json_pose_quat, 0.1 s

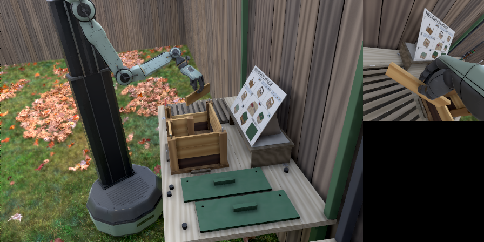R 338 505 208, 5 6 -100, 98 19 6, 6, tips 20 45 148, 31 70 150, 9 70 149, -13 51 67. Base. Camera 1602 -486 897, -72 48 -49, 60 80 -9
{"arm": {"position": [0.338, 0.505, 0.208], "rotation": [0.002, 0.637, 0.770, 0.038], "gripper": 0.006, "thumb": [0.020, 0.045, 0.148], "index": [0.031, 0.070, 0.150], "middle": [0.009, 0.070, 0.149], "ring": [-0.013, 0.051, 0.067]}, "base": [0.000, 0.000, 0.000]}

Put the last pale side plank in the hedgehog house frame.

{"arm": {"position": [0.356, 0.474, 0.230], "rotation": [0.010, 0.701, 0.712, 0.039], "gripper": 0.000, "thumb": [0.024, 0.075, 0.135], "index": [0.028, 0.055, 0.144], "middle": [0.007, 0.057, 0.143], "ring": [-0.013, 0.051, 0.068]}}
